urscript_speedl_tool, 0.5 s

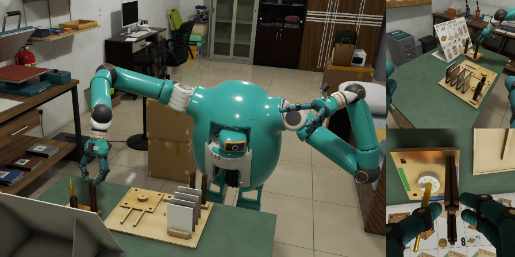R -331 712 1144, -13 93 -35, 94 0 -35, 21, tips 0 -19 145, 12 19 146, -12 20 147. L 359 458 1158, -90 29 -33, -35 -2 94, 126, tips 0 75 145, 12 -74 147, -12 -74 147. Base. Camera 873, 2 40 92, 100 -4 0

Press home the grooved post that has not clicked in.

speedl(in_tool([-0.021, -0.002, -0.040, 0.02, 0.71, 0.04]), a=5) # right
rq_move(241) # right
set_thumb([0.000, 0.016, 0.000]) # right
set_index([0.000, -0.016, 0.000]) # right
set_middle([0.000, -0.016, 0.000]) # right
speedl(in_tool([0.000, 0.000, 0.000, 0.00, 0.00, 0.00]), a=5) # left
rq_move(0) # left
set_thumb([0.000, 0.000, 0.000]) # left
set_index([0.000, 0.000, 0.000]) # left
set_middle([0.000, 0.000, 0.000]) # left
set_base([0.000, 0.000, 0.000])
